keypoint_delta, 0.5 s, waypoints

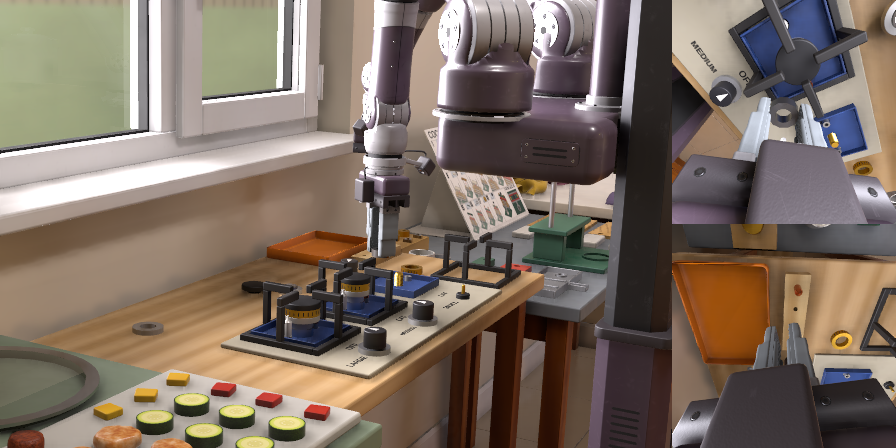R 95 373 2147, 0 100 -1, 96 0 -27, 12. L 88 398 1730, 0 100 -2, -41 2 91, 30. Base. Camera 514, 1 21 98, 100 -3 0

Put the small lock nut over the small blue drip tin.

R500500500 L530535606505500492497500510 B500500500
